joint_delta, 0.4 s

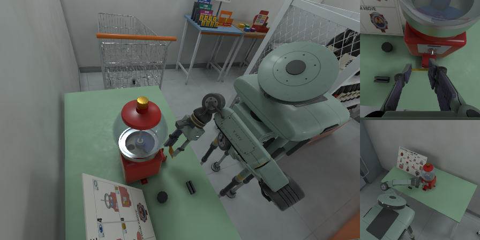R joints -74 114 43 127 69 98 -69, 584 -1 915, 48 4 -88, 7 -100 -1, 39. Torso joints 412. Base. Camera 813 292 1462, -42 -56 -72, -89 40 21

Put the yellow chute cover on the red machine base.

R528506520521543456486492 B500500500
